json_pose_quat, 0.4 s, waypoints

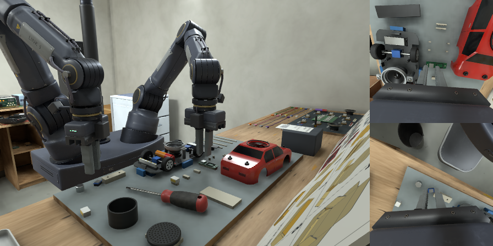R 355 -233 61, 0 0 -100, -51 86 0, 17. L 496 33 60, 0 0 -100, 100 -1 0, 18. Base. Camera 881 -495 298, -64 74 -23, 76 65 -1
{"right": {"position": [0.355, -0.233, 0.061], "rotation": [0.002, 0.265, -0.964, -0.001], "gripper": 0.017}, "left": {"position": [0.496, 0.033, 0.060], "rotation": [0.000, 0.710, 0.704, -0.002], "gripper": 0.018}, "base": [0.000, 0.000, 0.000]}

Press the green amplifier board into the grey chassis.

{"right": {"position": [0.356, -0.232, 0.057]}, "left": {"position": [0.496, 0.034, 0.060], "rotation": [0.001, 0.709, 0.705, -0.002]}}
